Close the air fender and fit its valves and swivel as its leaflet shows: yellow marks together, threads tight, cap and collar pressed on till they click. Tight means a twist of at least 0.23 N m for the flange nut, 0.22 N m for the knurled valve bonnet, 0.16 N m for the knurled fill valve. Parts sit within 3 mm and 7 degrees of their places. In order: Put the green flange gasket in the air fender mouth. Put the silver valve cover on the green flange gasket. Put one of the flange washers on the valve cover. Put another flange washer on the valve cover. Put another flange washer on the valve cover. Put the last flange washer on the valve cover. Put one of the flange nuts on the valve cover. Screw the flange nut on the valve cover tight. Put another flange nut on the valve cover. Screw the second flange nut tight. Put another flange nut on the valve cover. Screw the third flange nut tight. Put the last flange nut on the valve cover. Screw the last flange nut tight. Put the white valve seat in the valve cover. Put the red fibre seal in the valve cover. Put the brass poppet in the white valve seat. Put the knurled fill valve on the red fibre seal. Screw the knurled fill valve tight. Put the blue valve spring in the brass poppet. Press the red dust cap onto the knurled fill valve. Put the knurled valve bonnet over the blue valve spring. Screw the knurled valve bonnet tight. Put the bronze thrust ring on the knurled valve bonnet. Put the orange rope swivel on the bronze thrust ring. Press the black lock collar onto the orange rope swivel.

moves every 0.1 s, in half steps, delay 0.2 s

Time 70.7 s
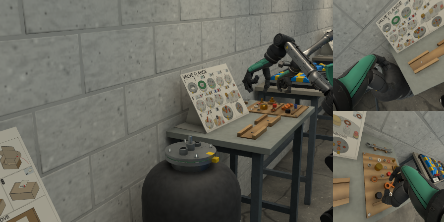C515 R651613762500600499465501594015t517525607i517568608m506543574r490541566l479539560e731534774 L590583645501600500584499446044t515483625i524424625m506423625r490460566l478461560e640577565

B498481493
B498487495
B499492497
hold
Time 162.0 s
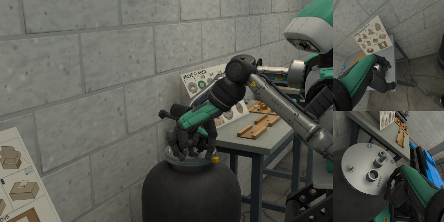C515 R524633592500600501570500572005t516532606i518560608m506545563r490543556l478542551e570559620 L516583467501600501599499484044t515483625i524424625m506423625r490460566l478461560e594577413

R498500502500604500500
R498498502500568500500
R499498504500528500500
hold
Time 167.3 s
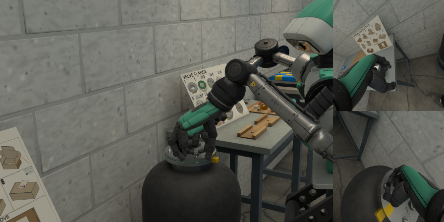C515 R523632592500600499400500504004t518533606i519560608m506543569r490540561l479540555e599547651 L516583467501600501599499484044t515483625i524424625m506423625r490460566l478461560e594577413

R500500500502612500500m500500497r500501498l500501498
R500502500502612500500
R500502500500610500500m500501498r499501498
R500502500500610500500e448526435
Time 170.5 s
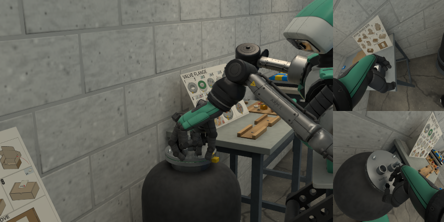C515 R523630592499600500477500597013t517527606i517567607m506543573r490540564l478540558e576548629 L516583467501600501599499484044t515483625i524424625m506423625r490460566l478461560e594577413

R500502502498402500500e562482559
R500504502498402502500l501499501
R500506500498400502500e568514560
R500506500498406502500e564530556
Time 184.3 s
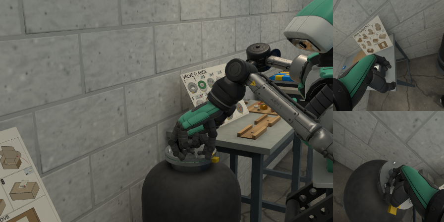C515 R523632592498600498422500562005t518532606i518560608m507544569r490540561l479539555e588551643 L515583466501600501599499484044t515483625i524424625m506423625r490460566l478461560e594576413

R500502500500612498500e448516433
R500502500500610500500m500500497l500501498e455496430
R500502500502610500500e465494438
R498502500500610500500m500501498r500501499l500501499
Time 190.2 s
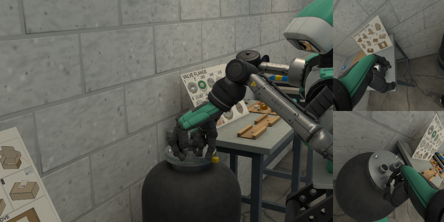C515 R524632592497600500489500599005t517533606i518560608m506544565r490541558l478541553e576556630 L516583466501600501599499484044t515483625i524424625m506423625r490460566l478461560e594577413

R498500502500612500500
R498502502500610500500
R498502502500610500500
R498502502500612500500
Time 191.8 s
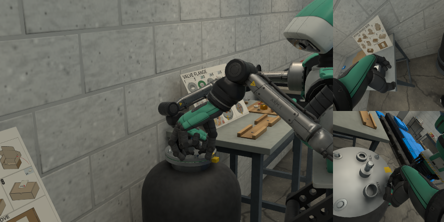C515 R523632592499600503596500528007t517531606i518562609m506545563r490542556l478542551e569565619 L515583467501600501599499484044t515483625i524424625m506423625r490460566l478461560e594577413

R502494502500400500500m500498507r500498506l500499503
R502496502500400500500m500498508l501498505
R500496502500400500500t501499500m500500506l500499504e518456524
R500498502500400500500m500501504r500500502
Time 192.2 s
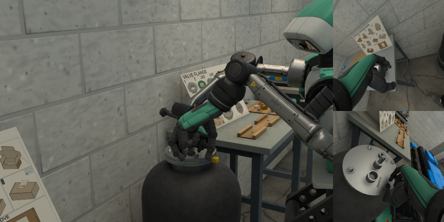C515 R523631592497600502554500584012t517528606i517567608m506543568r490541560l478541554e570556620 L515583466501600501599499484044t515483625i524424625m506423625r490460566l478461560e594577413

R500498500500400500500m500501503r500500502l500500502
R502500500500402500500r500500502e537478552
R500498502500402500500r500500502l500500502
R500500502498400500500i500499500r500500502
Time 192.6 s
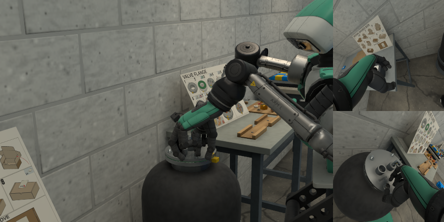C515 R523631592496600500485500599013t517527606i517567608m506543573r490540563l478540557e575548626 L516583466501600501599499484044t515483625i524424625m506423625r490460566l478461560e594577413

R500500500498400500500
R500502500498400502500l501500501
R500506500498400502500
R500508502498402502500i500501500e569520565
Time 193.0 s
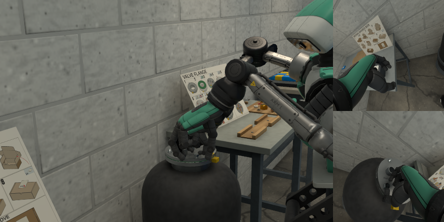C515 R523631592498600498424500565013t517527606i517566608m506543574r490540566l478540559e585544638 L516583467501600501599499484044t515483625i524424625m506423625r490460566l478461560e594577413

R500506502498408502500e564538556
R497502504498440502500
hold
hold
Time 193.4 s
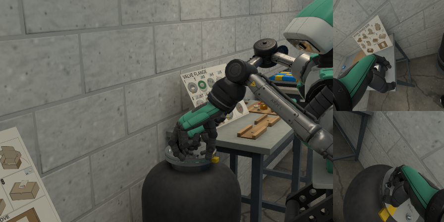C515 R524633592500600497400500503013t517527606i517567608m506544574r490540566l479540559e598547650 L516583467501600501599499484044t515483625i524424625m506423625r490460566l478461560e594577413

hold
Rt500503500i500497500
Rt500505500i500495500
R500500502500500500500
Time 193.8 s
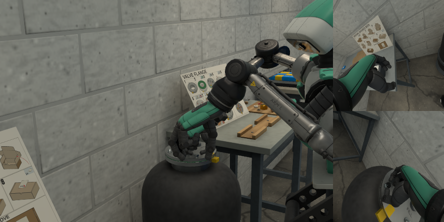C515 R523632592500600496400500499013t517527606i517567608m506544574r490540566l479540559e600548652 L516583466501600501599499484044t515483625i524424625m506423625r490460566l478461560e594577413

R500500500i501495500
Rt500502500i501495500
Ri501495500
Rt500499500i500499500
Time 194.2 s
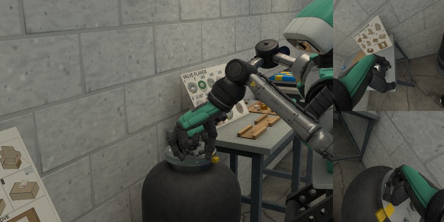C515 R523633592500600496400500499005t518532606i518561608m506544574r490540566l479540559e600548652 L516583467501600501599499484044t515483625i524424625m506423625r490460566l478461560e594577413

Rt500500499i500498498
Rt501503498i501495497m500500497r500500497l500500498
Rt501505497i501494496
R502500500500508500500i501494497m500500497r500500497l501500497
R502500500500544500500t500505498i501492497m500500497r500500497
R502500500500584498500m500500497r500500497l501500498
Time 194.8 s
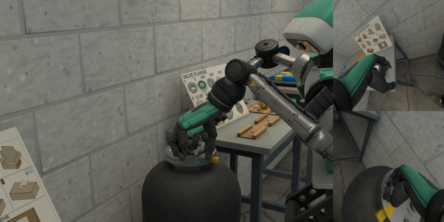C515 R523633592500600496400500499005t518533606i518560608m506544571r490540563l479540558e600548652 L515583467501600501599499484044t515483625i524424625m506423625r490460566l478461560e594577413

R502500500502604500500m500500497r500500497l500500498
R502502500502610500500m500500497r500500497l500500498
R502502500502612500500
R500502500502612498500m500500497r500501497l500501498
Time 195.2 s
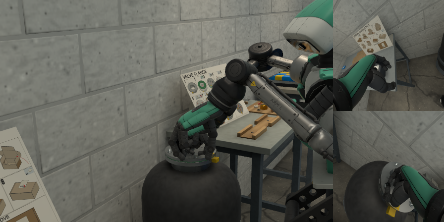C515 R523632592497600497416500554004t518532606i518560609m506544568r490540560l479540555e592550647 L516583466501600501599499484044t515483625i524424625m506423625r490460566l478461560e594577413

R500502500502610498500
R500502500500610500500e449514431
R500502500500610500500m500501498r499501499l500501498e455494428
R500502500502610498500e464498436
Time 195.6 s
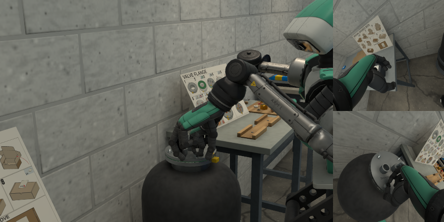C515 R524632592496600499479500598004t518532606i518560609m506544565r491541557l479541553e578556634 L516583466501600501599499484044t515483625i524424625m506423625r490460566l478461560e594577413

R498502500500612498500
R498502500500612500500r500502499
R498502502500610500500
R498502502500610500500
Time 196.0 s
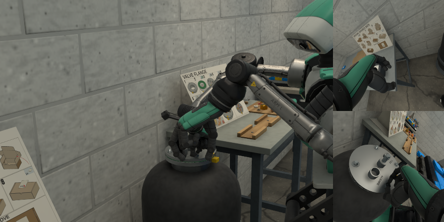C515 R524632592497600503555499584005t517532606i518560609m506545563r490542557l478542551e571557622 L516583466501600501599499484044t515483625i524424625m506423625r490460566l478461560e594577413

R498502502500610500500
R498502502500604500500
R497502504500568500500
hold
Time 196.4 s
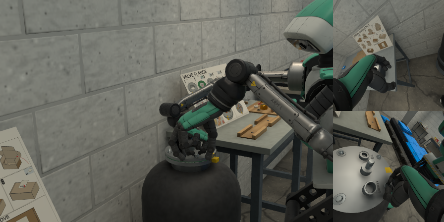C515 R524633592500600505598499522005t517532606i518560609m506545563r490543556l478542551e569565619 L516583466501600501599499484044t515483625i524424625m506423625r490460566l478461560e594577413

hold
hold
R499500504498494502500t500504498i501494497
R499500504498486502500t500501499i500498499
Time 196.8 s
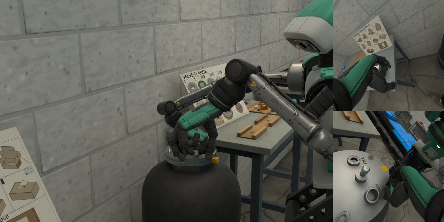C515 R524633592501600505600499501005t517532606i518560609m506545563r490543556l478542551e570567620 L516583466501600501599499484044t515483625i524424625m506423625r490460566l478461560e594577413

R500500502500468500500t500499500i500501500
R500498502500450500500t500498500i500502500
R500496500500426500500t500497500i500503500e496462489
R502494500500410502500t500497500i500503500e497446493
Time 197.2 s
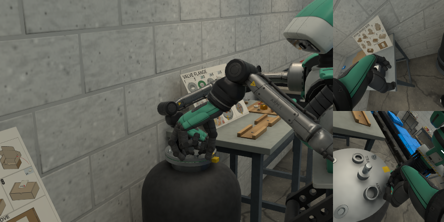C515 R523633592500600504599499517006t517532606i518561609m506545563r490543556l478542551e569566619 L516583467501600501599499484044t515483625i524424625m506423625r490460566l478461560e594577413

R502494500500402500500t500496500i499506499m500499504r500498504l500500502
R502494502500400500500t500498500i499504499m500498507r500499503l500499503
R500496502500400500500m500498507r500498507l501498506
R500498502500400500500m500500506r500500504
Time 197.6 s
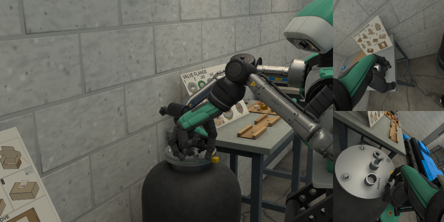C515 R524632592497600503569500573012t517528606i517566608m506544565r490542558l478541552e569558619 L515583466501600501599499484044t515483625i524424625m506423625r490460566l478461560e594577413

R502498502500400500500m500501505r500500504l500500503
R502498500500400500500r500500502l500500502
R500498500500402500500r500500502l500500502
R500500500500402500500
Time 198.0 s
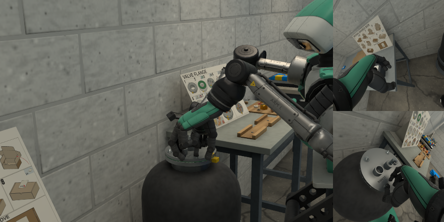C515 R523631593496600500503500600013t517527606i517567608m506543573r490541563l479540557e573550625 L515583467501600501599499484044t515483625i524424625m506423625r490460566l478461560e594577413

R500500502498400500500r500499501
R500500502498400500500r500499501l500499501
R500502502498400502500
R500506500498400502500r500500501
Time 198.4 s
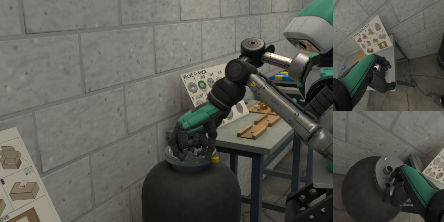C515 R523631592497600498436500577013t517528606i517567608m506544574r490541565l479540559e582545635 L515583467501600501599499484044t515483625i524424625m506423625r490460566l478461560e594577413

R498508500498400500500e569528565
R498506502498408500500e566542558
R497504504498442502500
R497496504497478504500
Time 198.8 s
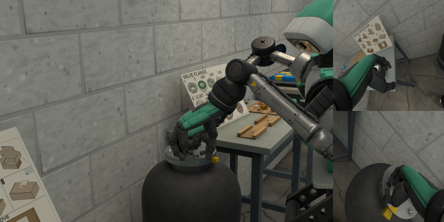C515 R524633592500600497401501516013t517528606i517567608m506544574r490540566l478539560e595545647 L516584466501600501599499484044t515483625i524424625m506423625r490460566l478461560e594577413

hold
hold
Rt500503500i500497500
Rt501505500i501495500
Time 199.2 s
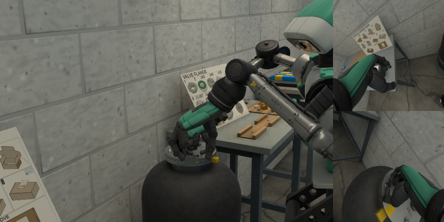C515 R523633592499600496400499499013t517528606i517567608m506544574r490541566l478539560e601549652 L516583467501600501599499484044t515483625i524424625m506423625r490460566l478461560e594577413

R500500502
Ri500495500
Ri500495500
Rt500501500i501495500
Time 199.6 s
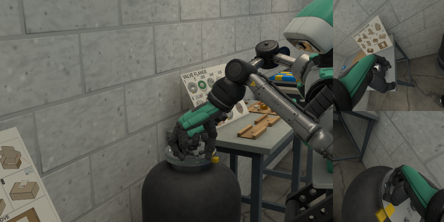C515 R523633592499600495400499499005t518532606i518562608m506544574r490541566l478539560e601549652 L516583467501600501599499484044t515483625i524424625m506423625r490460566l478461560e594577413

Rt499500500i500499499
Rt500500499i501497498r500500499
Rt500503498i501495497m500500497r500500497l501501498
Rt501504498i501493497
R502500500500506500500m500500497r500500497l501501497
R502500500500542498500t500505498i501492497m500500497r500500497
R502502500500584498500m500500497l500500498
